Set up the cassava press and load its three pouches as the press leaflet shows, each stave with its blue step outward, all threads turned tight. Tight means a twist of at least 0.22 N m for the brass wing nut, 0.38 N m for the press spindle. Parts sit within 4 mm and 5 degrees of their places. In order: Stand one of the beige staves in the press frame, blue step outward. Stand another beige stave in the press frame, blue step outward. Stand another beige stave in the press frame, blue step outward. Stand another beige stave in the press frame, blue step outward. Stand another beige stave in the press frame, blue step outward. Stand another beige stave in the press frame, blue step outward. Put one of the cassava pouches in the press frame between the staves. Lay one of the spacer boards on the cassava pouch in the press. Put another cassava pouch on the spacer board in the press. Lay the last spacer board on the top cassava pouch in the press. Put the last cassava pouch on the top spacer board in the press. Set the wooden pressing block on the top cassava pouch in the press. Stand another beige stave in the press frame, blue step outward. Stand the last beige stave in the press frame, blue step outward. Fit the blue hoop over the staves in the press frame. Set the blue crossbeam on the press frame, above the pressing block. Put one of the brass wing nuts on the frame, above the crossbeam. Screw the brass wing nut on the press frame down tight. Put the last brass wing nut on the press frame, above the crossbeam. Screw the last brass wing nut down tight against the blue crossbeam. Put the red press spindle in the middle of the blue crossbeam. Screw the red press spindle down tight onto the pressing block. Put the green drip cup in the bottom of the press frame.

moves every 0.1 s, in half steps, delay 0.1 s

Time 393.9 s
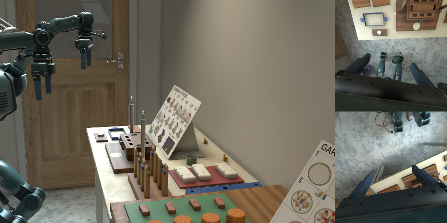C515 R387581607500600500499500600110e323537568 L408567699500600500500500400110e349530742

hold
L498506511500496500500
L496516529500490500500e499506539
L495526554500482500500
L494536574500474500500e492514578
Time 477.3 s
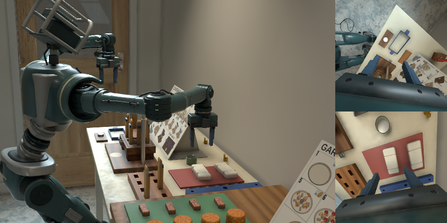C515 R540632615500600500598500519068e496576554 L430591730500600500580500560064e359548754

R499566496
R499568496
R499562496
R499544498
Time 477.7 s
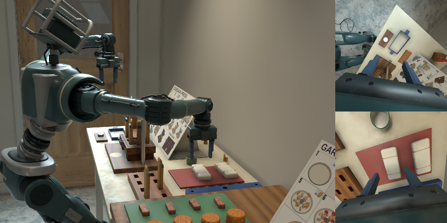C515 R540646614500600499598500519068e497580554 L430591730500600500580500560064e359548754

R499528498
R500514500
hold
hold
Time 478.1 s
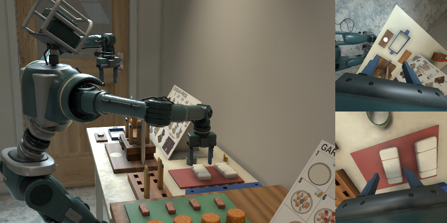C515 R540650614500600500598500519068e497581555 L430591730500600500580500560064e359548754

hold
hold
hold
R502498499
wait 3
R503516501500502500500
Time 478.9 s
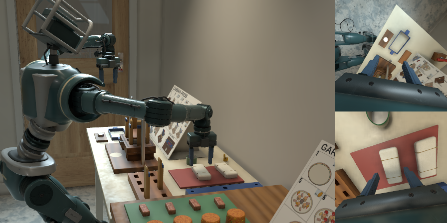C515 R540649614500600500598500519068e497581554 L430591730500600500580500560064e359548754

R503530501
R503540501
R503540501
R500534500
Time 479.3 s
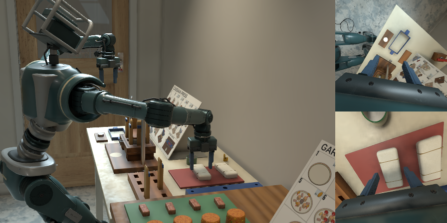C515 R541657614500600500598500518068e498583556 L430591730500600500580500560064e359548754

R500524500501502502476
R500514500
R500508500500500500500
hold
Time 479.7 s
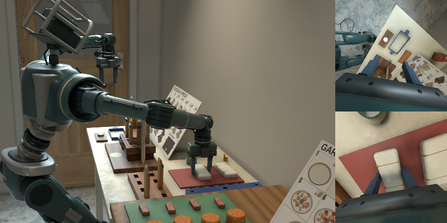C515 R541660614500600500598500518052e498584557 L430591730500600500580500560064e359548754

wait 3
R500502500500500500492
hold
hold
R492484506
R482466512
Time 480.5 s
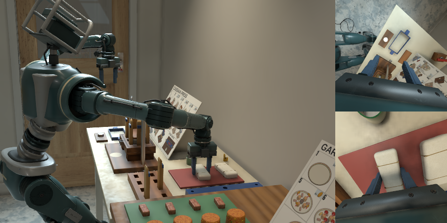C515 R541660614500600500598500518050e498584557 L430591730500600500580500560064e359548754

R464444526
R448436537500498500500e499478496
R439430545e499478503
R436430548500498500500e502478506
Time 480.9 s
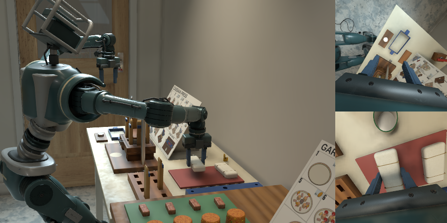C515 R534651619500600500598500518050e497581555 L430591730500600500580500560064e359548754

R436430548501498502500
R436432548
R436432548500498500500
R436430548500496500500
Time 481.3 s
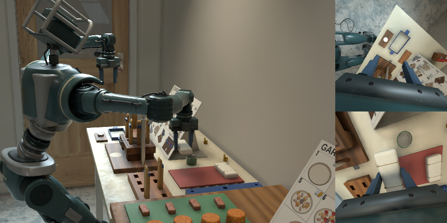C515 R520636628500600500598500520050e498577557 L430591730500600500580500560064e359548754

R434430546
R436432545
R436434548500498500500e514466546
R434436549e513460552
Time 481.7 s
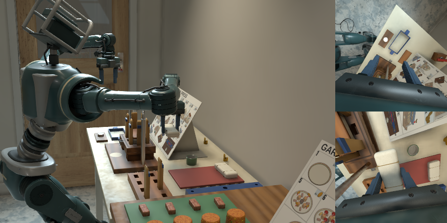C515 R507622638500600500598500522050e501572564 L430591730500600500580500560064e359548754

R431440551498498501500e512458557
R427448553
R424462555500498500500
R421476558500496500500
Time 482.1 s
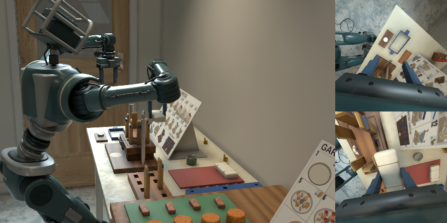C515 R492609649500600499597500523050e503564576 L430591730500600500580500560064e359548754

R423498554
R431514548501498502500
R449518536
R468512524
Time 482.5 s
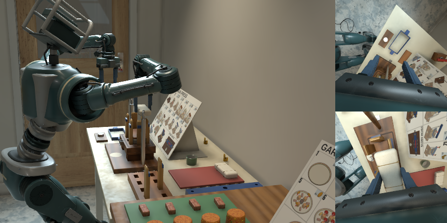C515 R475609661500600499597500525050e504560594 L430591730500600500580500560064e359548754

R485504510
R495500503
hold
hold
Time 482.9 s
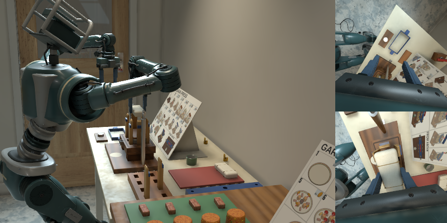C515 R472609663500600500597500525050e504560596 L430591730500600500580500560064e359548754

R499510498503498501500
R497520495506498501500e501504487
R498524497
R499522498
R500534500
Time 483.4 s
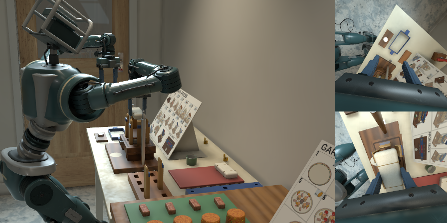C515 R472613663500600502597500526050e505561595 L430591730500600500580500560064e359548754

R500544500
R499552498
R499554498
R500550500
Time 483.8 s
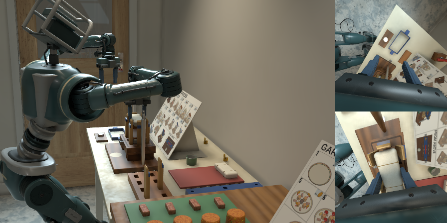C515 R472623663500600502597500526050e506566595 L430591730500600500580500560064e359548754

R500544500
R500532500
R499524498
hold
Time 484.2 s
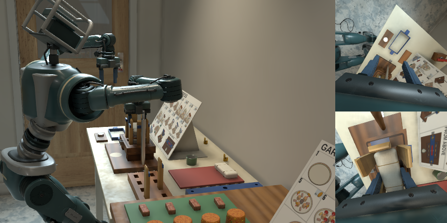C515 R472631663500600502597500526050e506570596 L430591730500600500580500560064e359548754

hold
R500504500
hold
R500504500503500501511
hold
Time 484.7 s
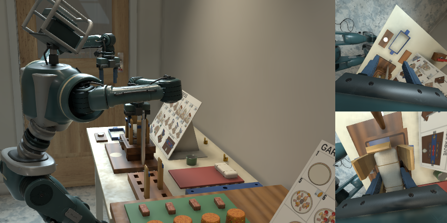C515 R472632663500600501597499526050e506570596 L430591730500600500580500560064e359548754

hold
hold
R498496501 L503502501500500500508
R500476500 L513520501500502500500
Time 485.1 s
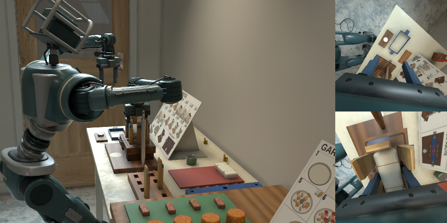C515 R472632663500600503597499526061e506571596 L430591730500600500580500560068e360548754

R502452499 L526542502500506500500
R516426494 L540564502500508500500
R534412487e491458468 L550580503500510500500
R562424473 L555590504500512500500
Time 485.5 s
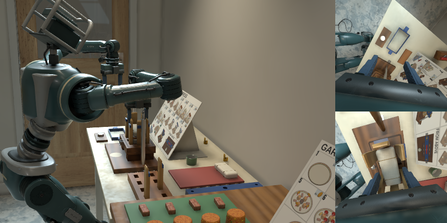C515 R475619662500600503597499526061e505564592 L438604730500600500583500556072e367552755

R584448463498500501507 L557594506500512500500e556530501
R597478457 L558594504502512499500e557528498
R602500454497498499500 L560594503502512499500
R602520454 L558594504499512498500
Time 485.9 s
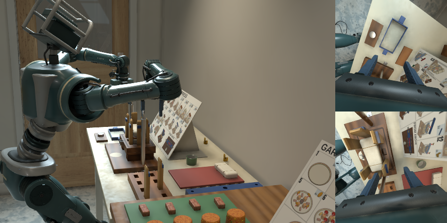C515 R494612653499600502596500527068e504565578 L450623731499600500587500549072e379559755

R600532455 L558594504499512498500
R598542456 L559596506502512499500
R594548457499498498500 L558594504502510499500
R594552457 L555590504500510500500
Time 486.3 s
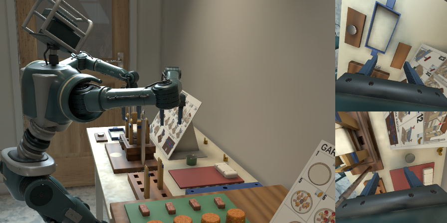C515 R514620644499600501596501527068e503571569 L462643732499600500591501541072e392569752

R592552458 L551580504499510498500
R594552457e498514489 L541562504501508497500
R594550457499498498500 L527540504501506497500
R593550460 L513518501
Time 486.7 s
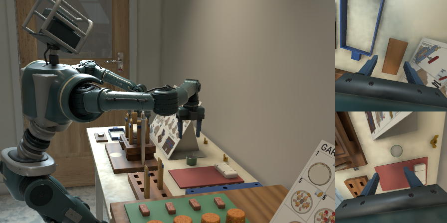C515 R534631635499600501596501528068e502575567 L470656732500600500593500536072e400578748

R593552460
R593552460499498498500
R592550458
R590548462
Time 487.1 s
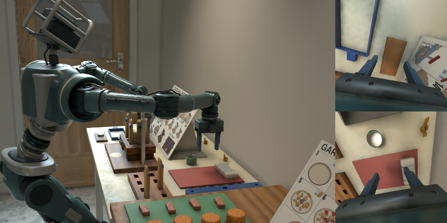C515 R550641627499600500596501529068e503578569 L471657732500600500594500535072e401578748

R583542466
R563532475
R541520485498500497500
R518510495
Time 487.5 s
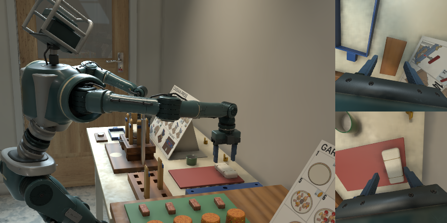C515 R566649620499600500596501529068e505583578 L471657732500600500594500535072e401578748

hold
R501500502502500499500
hold
R500498500
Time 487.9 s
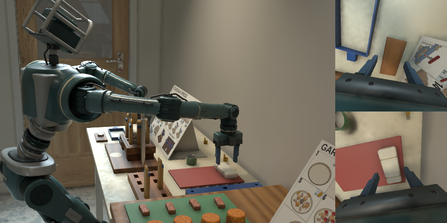C515 R567650619500600500596500529068e505583578 L471657732500600500594500535072e401578748

L500504500
L503516498
L505530497
L503534498
